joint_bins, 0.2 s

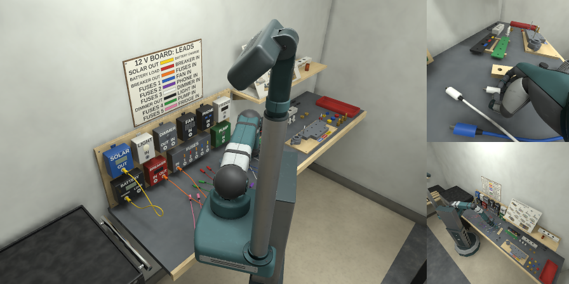R joints 91 77 73 -15 48, 80 -704 837, 44 -29 -85, -61 -79 -5, 3, tips 18 34 106, 19 61 107, 6 44 74. Torso joints 777. Base. Camera -70 752 1951, 20 -80 -57, -97 -24 0

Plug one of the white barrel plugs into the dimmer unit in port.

128 127 129 128 128 1 129 137 124 130 119 123 128 128 126 128 128 128 128
